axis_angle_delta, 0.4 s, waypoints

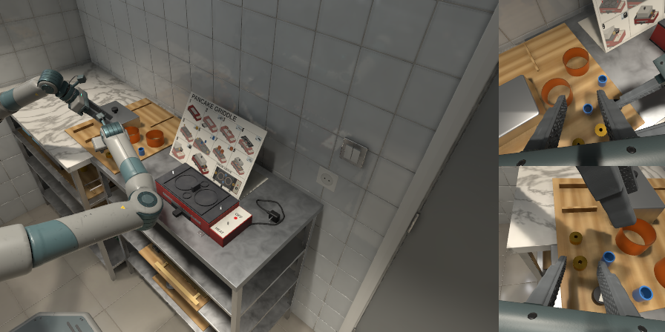R 626 239 82, 16 68 -71, 97 -24 -1, 51. L 676 289 170, 58 -25 -77, -39 -92 1, 51. Base. Camera 170 -940 981, 58 50 -65, 69 -72 5

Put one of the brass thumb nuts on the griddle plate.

right position: 0.4 1.8 -0.1; rotation: 0.48 -0.72 0.50 0.5
left position: -0.8 5.9 -1.1; rotation: 0.12 0.19 0.98 8.3
base: 0.0 0.0 0.0
